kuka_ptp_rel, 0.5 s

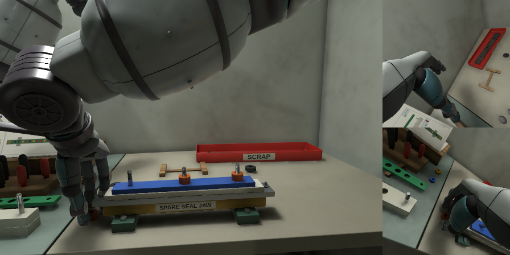R joints 128 6 -114 128 41 -73 103, 464 210 26, 1 -1 -100, 84 54 0, 34, tips 22 31 153, 34 85 154, 9 85 154. L joints 79 45 -7 119 51 -115 27, 677 360 313, 0 0 -100, -100 0 0, 119, tips 21 14 152, 30 -130 154, 6 -130 154. Torso joints 360. Base. Camera 231 -173 242, 83 53 -17, 53 -85 -3

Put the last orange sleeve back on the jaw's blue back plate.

R: PTP_REL {A1 -0.32, A2 -0.07, A3 -0.33, A4 -0.24, A5 -0.42, A6 0.13, A7 0.06}
R: GRIP(29.5)
R: SET_thumb({thumb_x 0.0, thumb_y 3.3, thumb_z -0.8})
R: SET_index({index_x 0.0, index_y -2.0, index_z 0.0})
R: SET_middle({middle_x 0.0, middle_y -4.0, middle_z 0.0})
L: PTP_REL {A1 -0.06, A2 0.00, A3 -0.01, A4 -0.07, A5 -0.03, A6 0.07, A7 -0.05}
